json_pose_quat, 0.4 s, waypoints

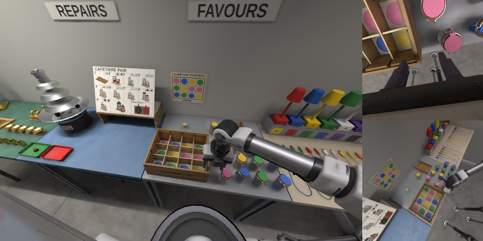R 543 -27 902, 0 1 -100, 17 -99 -1, 64. Base. Camera 249 26 1413, 70 23 -67, 31 -95 0
{"arm": {"position": [0.543, -0.027, 0.902], "rotation": [0.004, -0.996, -0.086, 0.002], "gripper": 0.064}, "base": [0.000, 0.000, 0.000]}

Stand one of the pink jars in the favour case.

{"arm": {"position": [0.559, -0.103, 0.885], "rotation": [-0.001, -0.996, -0.086, 0.001]}}
